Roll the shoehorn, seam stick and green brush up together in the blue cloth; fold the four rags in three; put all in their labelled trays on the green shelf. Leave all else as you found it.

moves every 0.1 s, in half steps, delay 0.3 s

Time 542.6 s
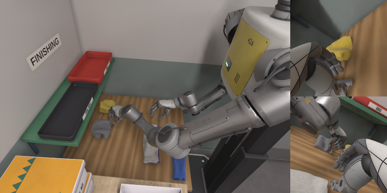C541 R527688422461591487409465522026t515530634i525572635m507572635r489572631e647639461 L462702427466594502548519414026t515470634i525429635m506428635r489428631e534623338

L497512498
L500508497
hold
hold
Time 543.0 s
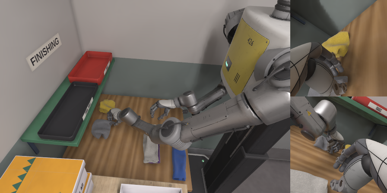C541 R527688422461591487409465522026t515530634i525572635m507572635r489572631e647639461 L460708427466594503548519414026t515470634i525429635m506428635r489428631e538624346

hold
Lt500499500i500501500m500501500r500501500
L501498498t501496500i500504500m500505500r500504500
Li500504500
Li500504500m500505500r500504500
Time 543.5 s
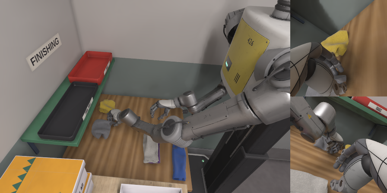C541 R527688422461591487409465522026t515530634i525572635m507572635r489572631e647639461 L459709427466594503548520414026t515470634i525429635m506428635r489428631e539625348

Lt500497500i500504500m500505500r500504500
Li500504500m500505500r500504500
Lt500497500i500505500m500505500r500504500
Lt500497500i500505500m500505500r500504500
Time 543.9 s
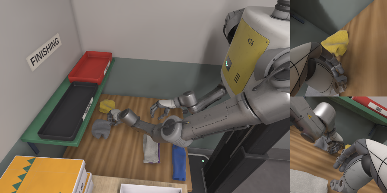C541 R527688422461591487409465522026t515530634i525572635m507572635r489572631e647639461 L459709427466594502548520414017t516466634i525433635m506434635r489432631e539625348

Lt500497501i500505500m500505500r500504500
Lt500497501i500505500m500505500r500504500
Lt501496500i500505500m500505500r500504500
Lt501494500i500505500m500505500r500504500
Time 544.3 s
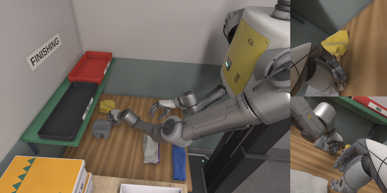C541 R527688422461591487409465522026t515530634i525572635m507572635r489572631e647639461 L459709427466594502548520414007t516463634i525439635m506441635r489438631e539625348

Lt501494499i500506499m500505499r500504500
Lt501493499m500504499r500505500
Li499504499r500505500
Lt502486495i498507497m500505497r500504500
